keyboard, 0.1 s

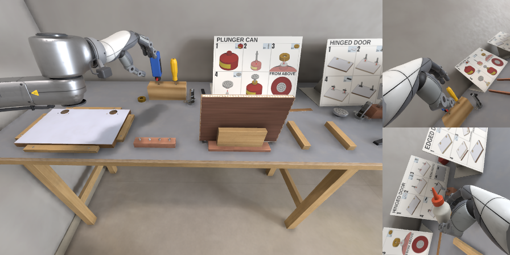R 705 265 462, -51 21 83, 78 53 34, 36, tips 14 25 134, 25 77 135, 7 78 135, -11 72 131. L -139 189 526, 35 74 57, -40 67 -63, 47, tips 13 -19 134, 25 -83 135, 6 -83 135, -11 -83 131. Base. Camera 455, 0 65 76, 100 0 0

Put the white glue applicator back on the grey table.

R> d9 f5 s3 k1 l4 x15
